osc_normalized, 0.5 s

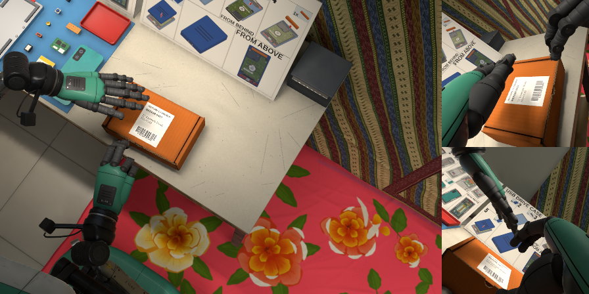R 420 83 140, 63 22 -74, 70 24 67, 60, tips 15 9 125, 24 84 125, 6 84 125, -10 40 66, -22 39 60. L 494 183 124, -2 -26 -97, -62 76 -19, 28, tips 55 -104 74, 26 -140 101, 5 -153 102, -17 -145 98, -40 -123 85. Base. Camera 312 -240 1237, 22 13 -97, 54 -84 1

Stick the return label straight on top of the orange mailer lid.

done
